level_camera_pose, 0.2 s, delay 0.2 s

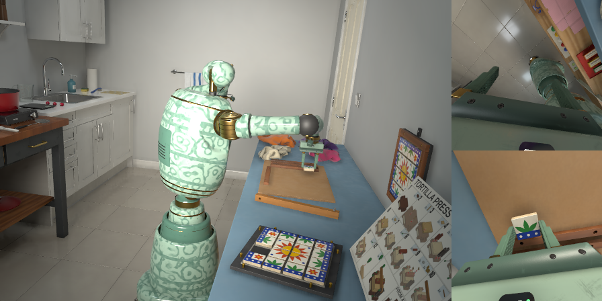R 451 519 1715, 0 100 0, -99 0 12, 49. L -5 403 2128, 0 100 0, 44 0 -90, 110. Base. Camera 569, 2 26 96, 100 -7 0
R613630679500600500401500512049 L499601782500600500544500410110 B500500500

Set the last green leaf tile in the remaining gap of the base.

R607625662500600500400500500039
